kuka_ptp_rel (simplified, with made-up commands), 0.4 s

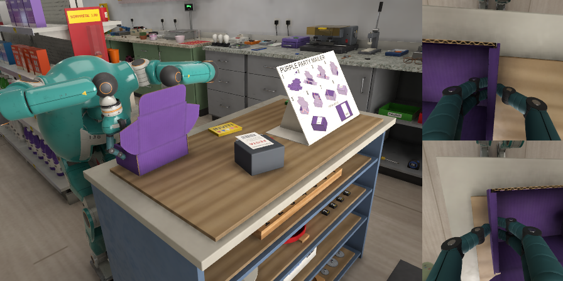R joints 119 60 -69 101 101 -90 -25, 513 -93 67, -1 11 -99, -6 99 11, 3, tips 0 -10 143, 12 10 145, -12 10 145. L joints 111 59 -62 105 94 -96 -14, 505 107 45, 2 -5 -100, -6 100 -5, 3, tips 0 11 141, 12 -9 143, -12 -9 143. Torso joints 321. Base. Camera 1403 -489 513, -69 59 -41, 67 74 -5

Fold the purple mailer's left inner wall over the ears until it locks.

R: PTP_REL {A1 -0.16, A2 1.94, A3 0.71, A4 0.66, A5 0.74, A6 -0.53, A7 -0.16}
R: GRIP(0.0)
L: PTP_REL {A1 1.34, A2 -1.37, A3 0.13, A4 -1.67, A5 0.14, A6 -1.00, A7 -0.78}
L: GRIP(0.0)
